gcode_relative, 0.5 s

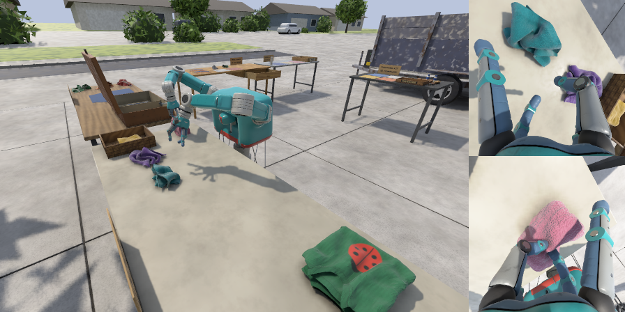R 372 -266 125, -12 1 -99, -99 1 12, 4, tips 0 -6 122, 85 0 118, 0 11 122, -83 0 119. L 548 156 162, 49 0 -87, 87 0 49, 34, tips 0 24 123, 92 0 112, 0 -23 123, -92 0 112. Base. Camera 892 1174 640, -50 -72 -49, -82 58 -1

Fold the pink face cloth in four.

T1 G91 G1 X42.8 Y-8.5 Z-41.3 A0.2 B7.6 C0.0 S0.3
